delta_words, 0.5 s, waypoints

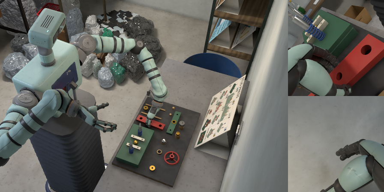R -111 946 738, 90 28 34, 33 9 -94, 81, tips 13 -10 103, 18 89 104, 3 90 105. L 57 1567 1176, 0 100 0, 44 0 90, 34, tips 13 -17 104, 20 -63 105, 5 -63 105. Base. Camera 1608, 1 75 66, 100 -1 0

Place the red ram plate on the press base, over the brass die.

R left 1 away 1 tipaway 0 L left 7 up 55 near 13 ccw 14 close 14t503469489i499519495m500516494 B501499500
